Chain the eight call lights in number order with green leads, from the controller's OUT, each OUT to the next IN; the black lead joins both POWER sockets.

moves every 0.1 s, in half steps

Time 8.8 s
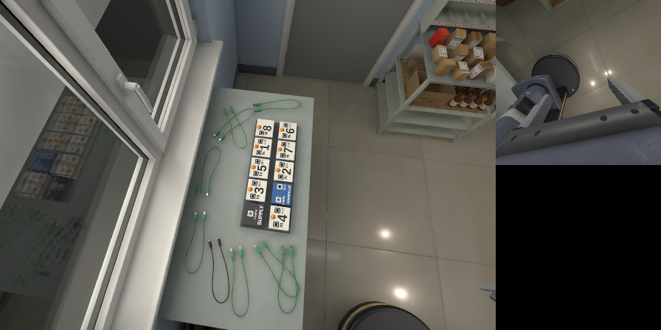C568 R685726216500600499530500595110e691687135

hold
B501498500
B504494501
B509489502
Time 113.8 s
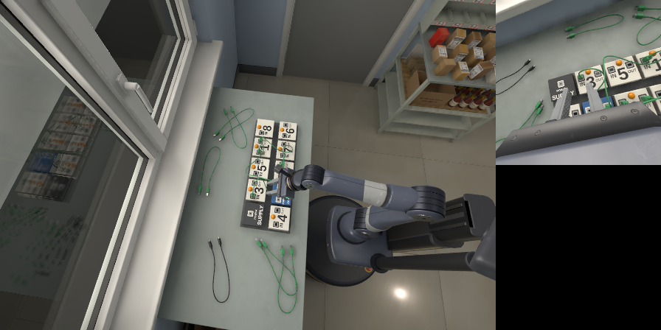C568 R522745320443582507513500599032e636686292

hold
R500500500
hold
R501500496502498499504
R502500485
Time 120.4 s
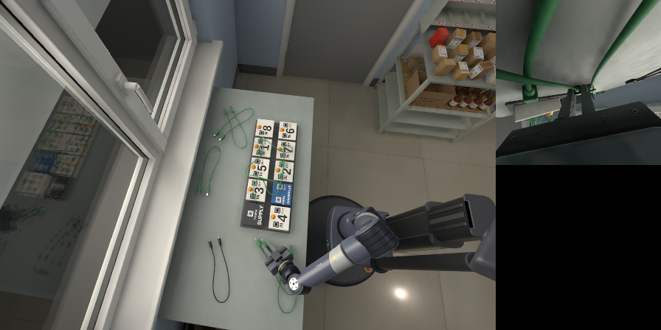C568 R520789269449557565421500438012e599697267

hold
hold
R500488500497500503500
R501474498495500506500
R502450493493498511500
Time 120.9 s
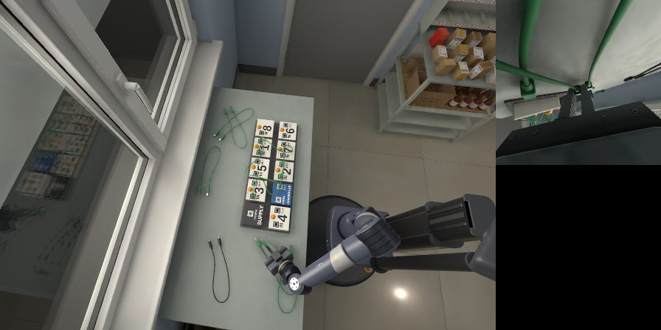C568 R520786269448557564421498438012e601696268

R504430484488496514500
R506408473482494518500
R509394462477492520500
R511388453469492516500
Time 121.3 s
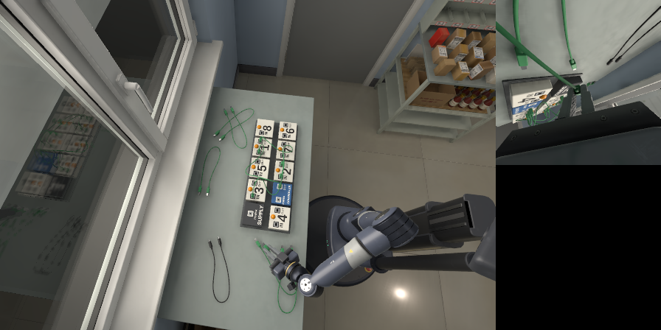C568 R521768263439558554426480436012e614690276

R510390449464490513500
R510388449462488512500
R510390451464488511500
R508384452462488512500
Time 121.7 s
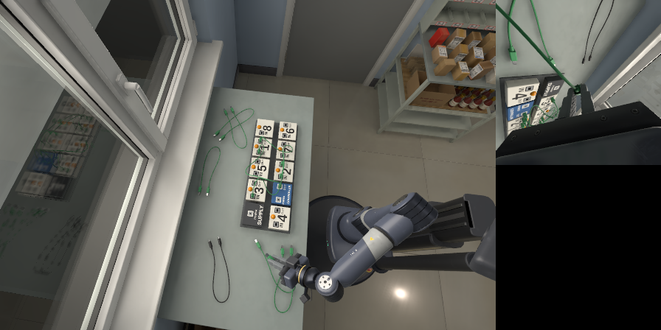C568 R523743251430564532433457439012e627687286

R508386458464486511500
R508382464466486510500
R506382471466486512500
R505378475467486514500
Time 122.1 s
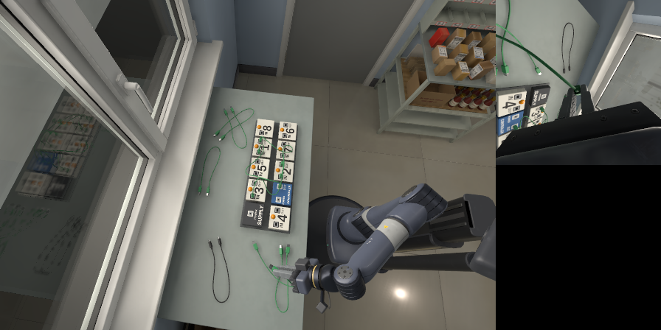C568 R525718243423563507443437448012e635686293

R505376482469486514500
R502378487471488515500
R502386491473488514500
R503396495477488515500
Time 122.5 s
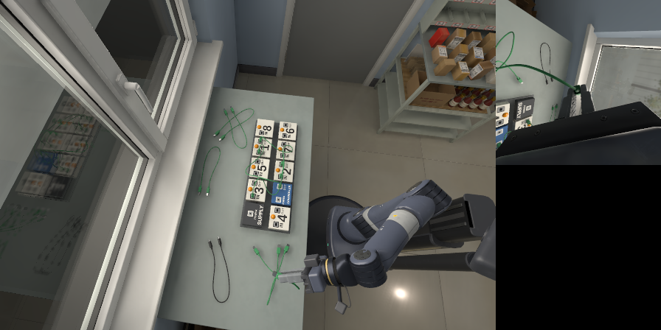C568 R525693239417554487455421458012e638687295

R501402498479490515500
R501414498483492513500
R499422498485494513500
R500424500488496514500
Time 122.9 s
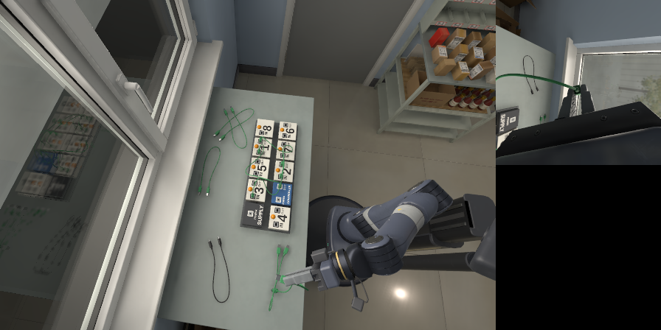C568 R526673238413543475466412467012e639687295

R500424500488496514500
R502418499488496516500
R500408500489498518500
R501398502487500521500
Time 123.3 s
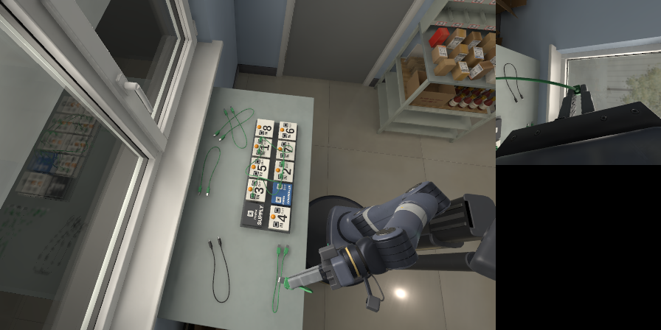C568 R526655238410530469477406474012e636686293

R501394502485500521500
R501402502485500521500
R501418502489500518500
R501444502491500513500
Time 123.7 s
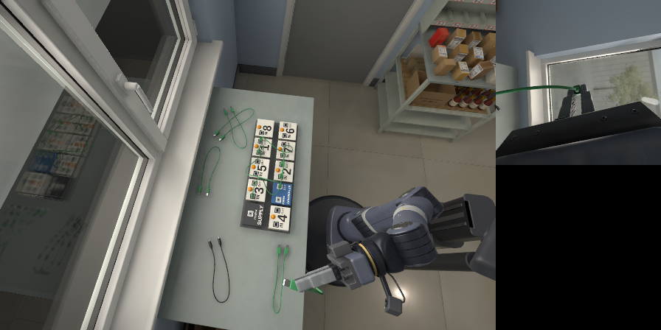C568 R526634238407514467491402484012e630687289

R501464502494500508500
R501484502497500505500
R501494502
hold
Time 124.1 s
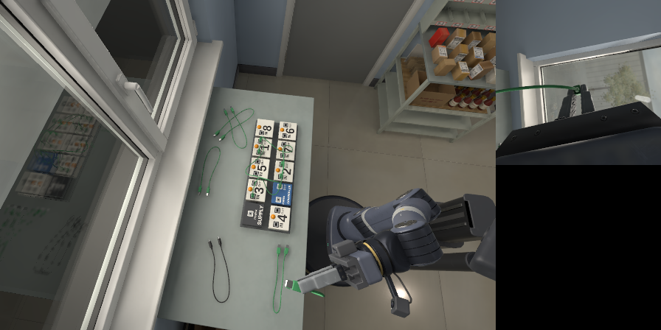C568 R526630238406509467495401486012e628687289

R501500502
hold
hold
hold
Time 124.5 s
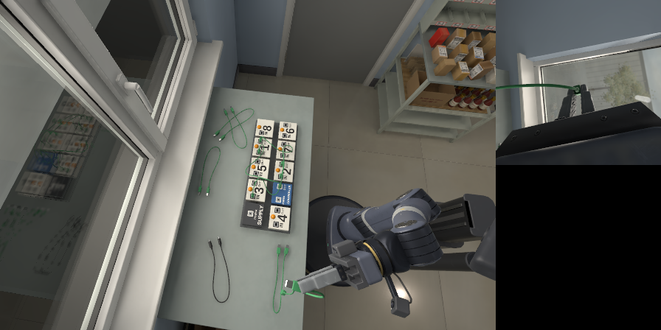C568 R526630238406509467495401486012e628687289

hold
hold
hold
hold
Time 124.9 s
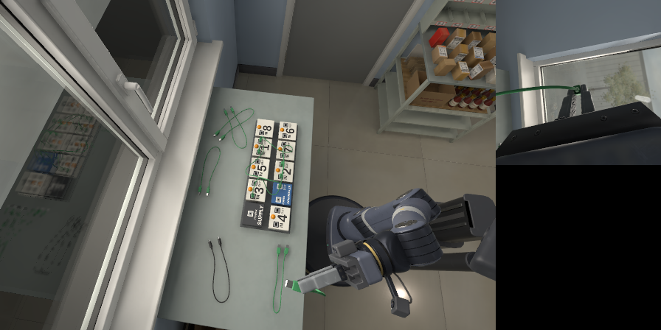C568 R526630238406509467495401486012e628687289

hold
hold
hold
hold
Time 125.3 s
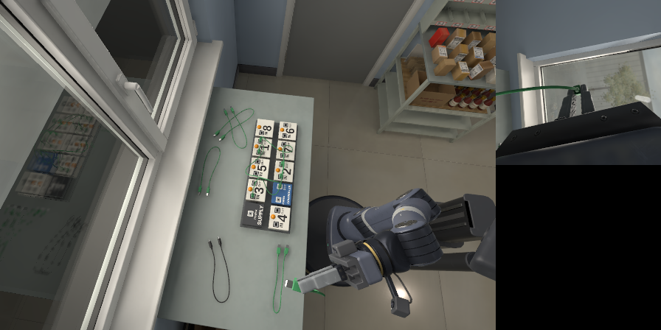C568 R526630238406509467495401486012e628687289

hold
hold
R494498508500502500500
R488498514499504498500
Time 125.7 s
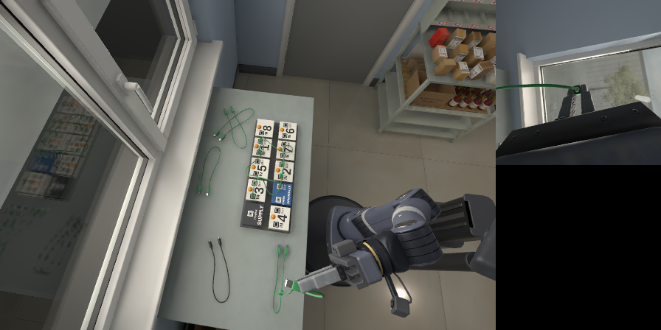C568 R525630238406509467495401486012e628687288

R478500523499504498500
R467500531499506498500
R461500537499508498500
R461500537501508496500
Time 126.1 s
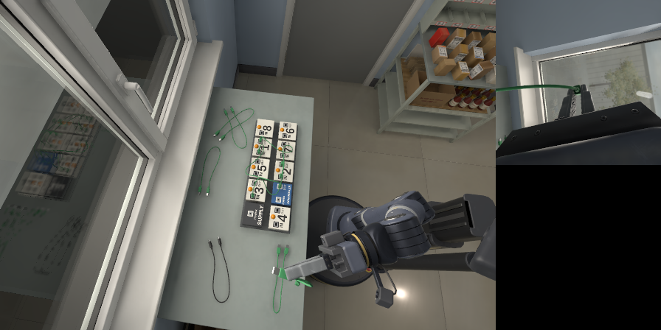C568 R519630244405511471493401487012e623687287

R468500533501506496500
R474498525498504501500
R481496520492504515500
R482498518486502531500
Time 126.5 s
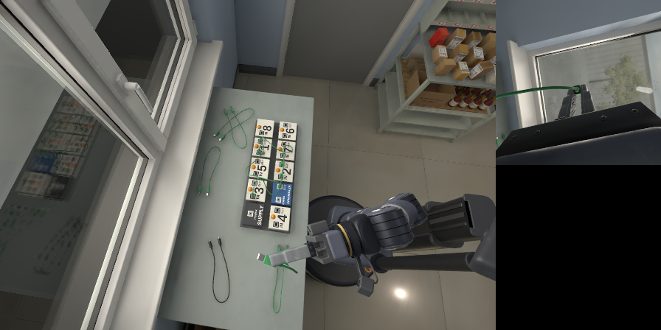C568 R512630249404508475495401489012e621687287

R485498521490502528500
R479500527498502509500
R469502530504502493500
R460504535506502486500
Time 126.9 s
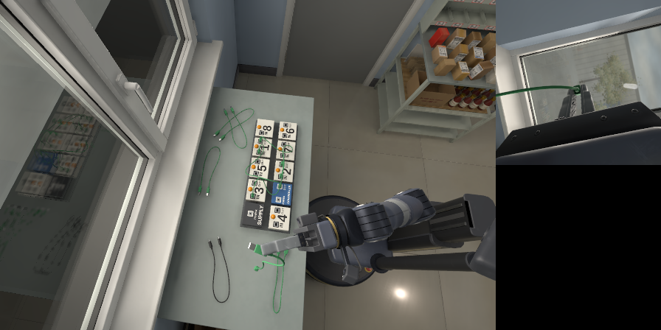C568 R507630255403498476504400492012e624687289

R459514537507502483500
R462530539509502481500
R465552536509500481500
R469580530508498479500
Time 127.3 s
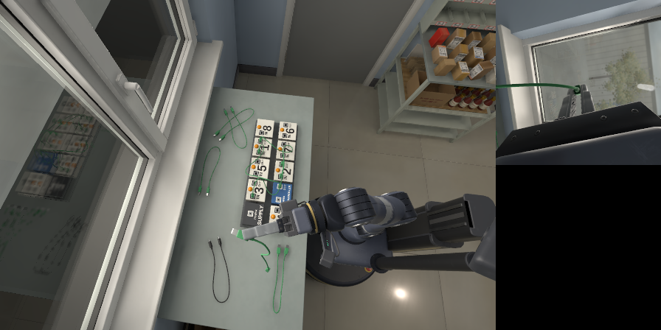C568 R498637262404513477490402485012e613689288

R482590522506496479500
R494590514505494482500
R498578509505494475500
R499560504505496461500
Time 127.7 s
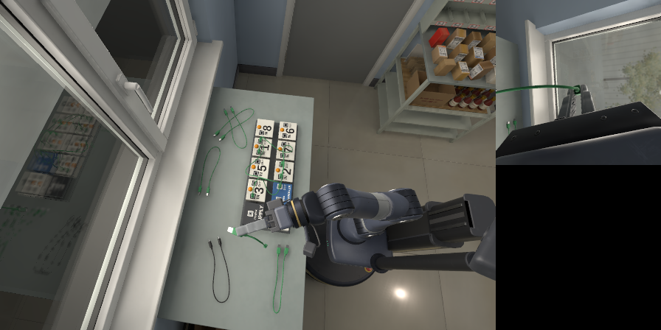C568 R496656266408529474475405481012e617688290

R499552502506496450500
R502554506506496457500
R502562508503496470500
R506580513502494472500
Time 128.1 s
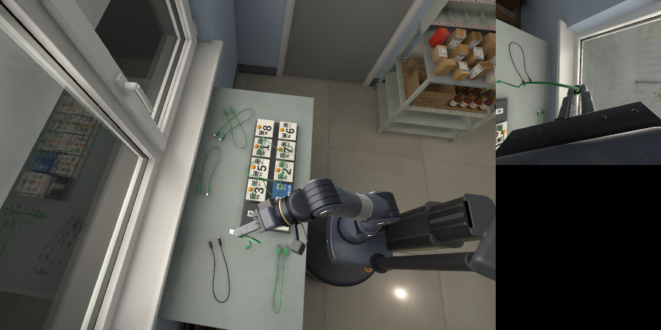C568 R495668266422556473449417476012e604692289

R506602519500492466500
R506614534499494461500
R509612550497498461500
R513602569495502464500
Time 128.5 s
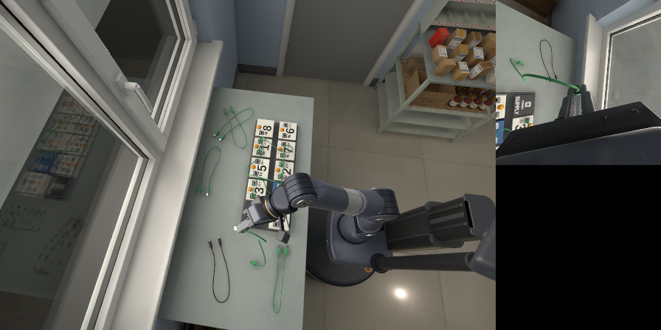C568 R496692273441575470430434475012e604692292

R518588587495504468500
R519576599491506471500
R519570605490510474500
R520566609489512476500
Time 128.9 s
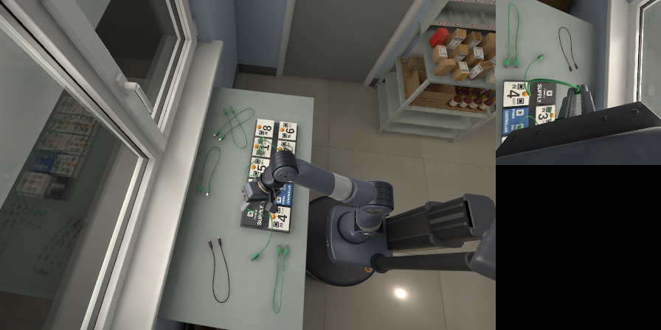C568 R500710294457584467416450482012e602692299

R522562608487512477500
R522562608485512479500
R522566606485512479500
R521574598485514479500
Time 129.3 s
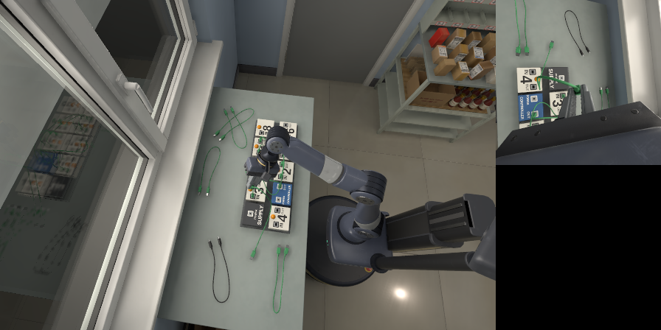C568 R505724317468586461407463495012e599695308

R519584590485514479500
R515594577485514479500
R511608565484512476500
R508616546484508476500
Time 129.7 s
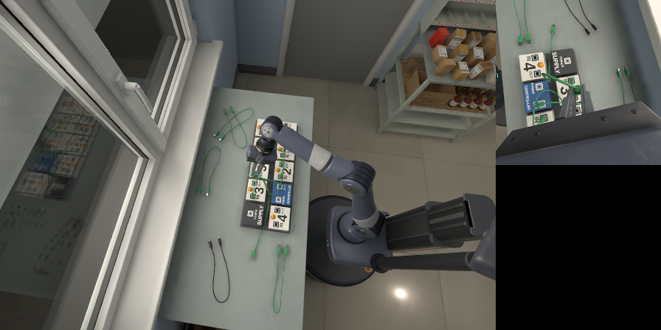C568 R508745335478585453403479508012e593700318

R503616530485506477500
R501604516487504479500
R501590510490502482500
R501560504492500488500
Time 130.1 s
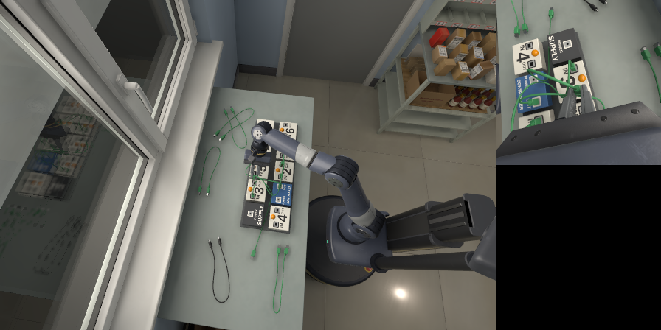C568 R508768339490583445401496513012e584709326

R502536501496500493500
R502516499
hold
R502498499500500500500
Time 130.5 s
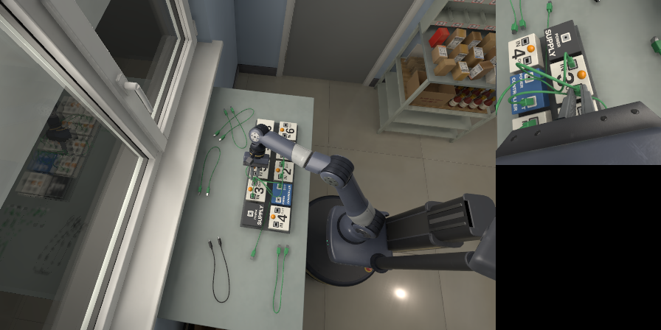C568 R508773339493582443401500513012e582711327

R502498499
hold
hold
hold
R501498498
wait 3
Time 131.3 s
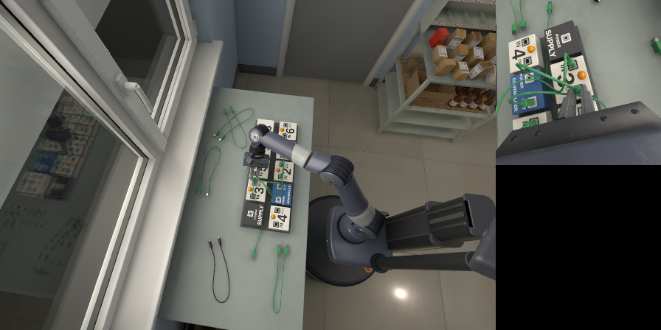C568 R508773339493582443401500513012e582711327

R505502496498500501500
R507504494498500499500
R507506494498500499500
R506506492498500499500
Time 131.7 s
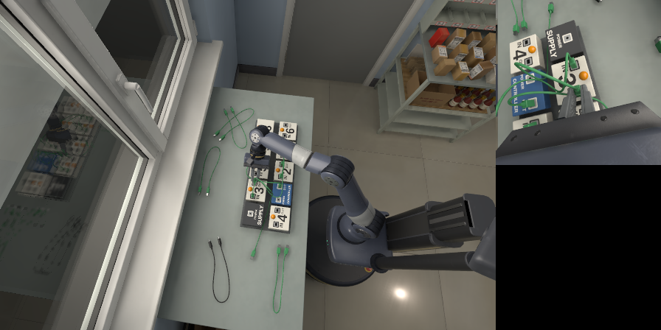C568 R509774338493581442401501513012e582711327

R505508494
R501510498
R502514499
R502514499
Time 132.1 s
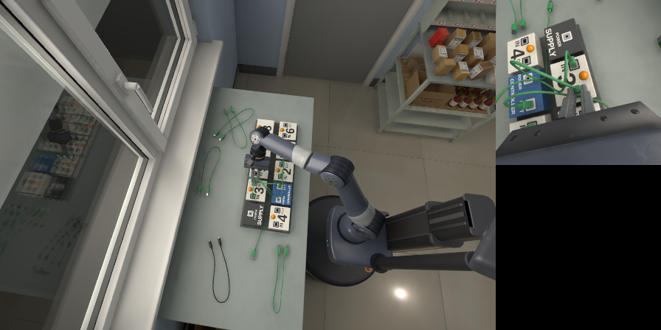C568 R509776338493581442401500513012e582711327

R504516499
R502520499
R502520499
R502524499
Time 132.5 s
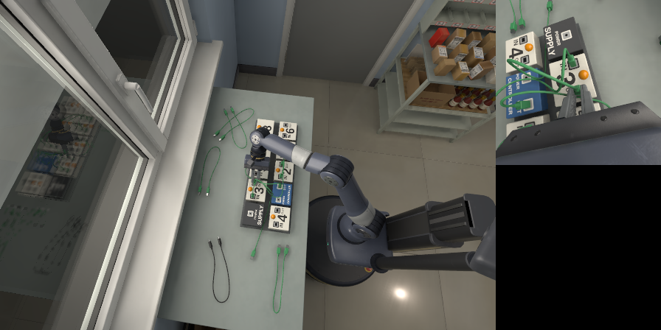C568 R509778338492580441401500513012e582711327

R502528499
R502528499
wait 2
R504516499
R504508499
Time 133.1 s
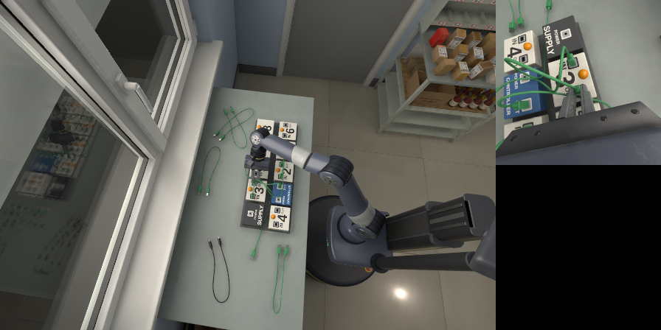C568 R509779338492580441401500513012e582712327

R504500499
R504494499
R504490499
R504488499
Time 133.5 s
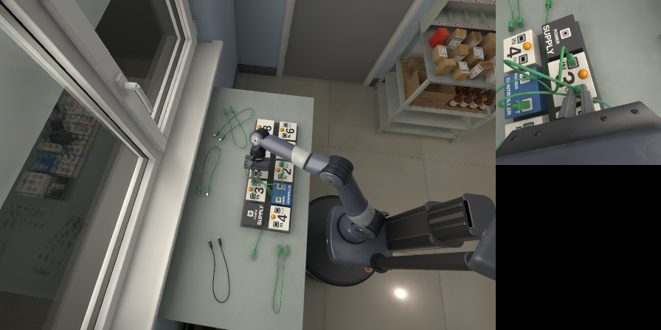C568 R509779338493581442401501513012e582711327

hold
R504488499498500501500
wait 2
R504498501
R504506501
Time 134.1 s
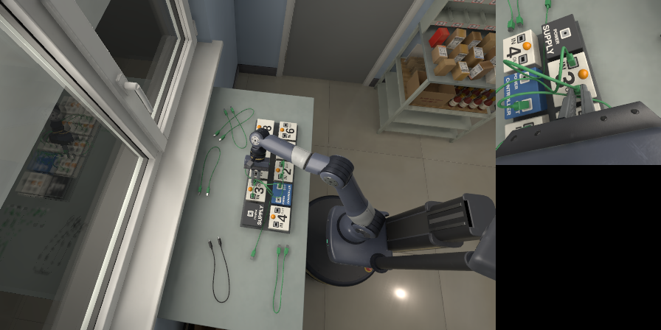C568 R509779338493581442401500513012e582711327

R504512499
R504516499
hold
hold
R504510499
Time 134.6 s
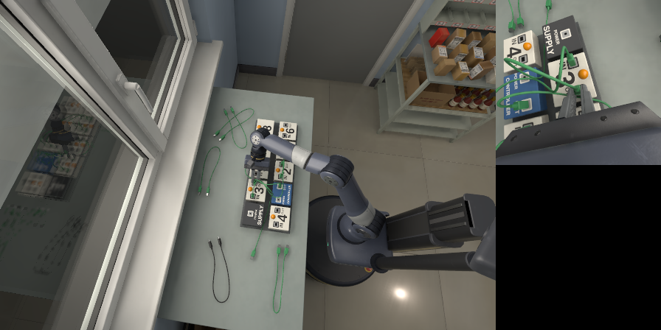C568 R509779338492580441401500513012e582711327

R504506499501500498520
R504502499
R504500499
R502494499
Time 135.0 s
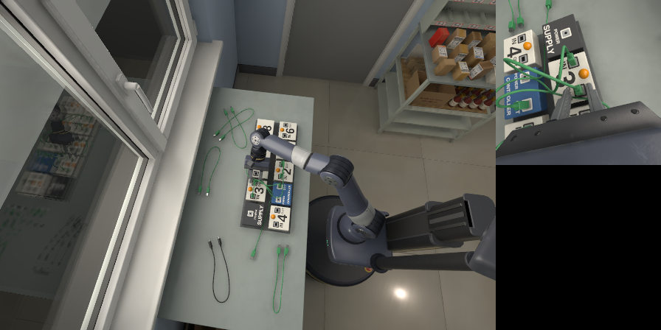C568 R509779338493581441401501513032e582711327

R501494502
R502488506502502501500
R504478513504504505500
R506454527507506508500
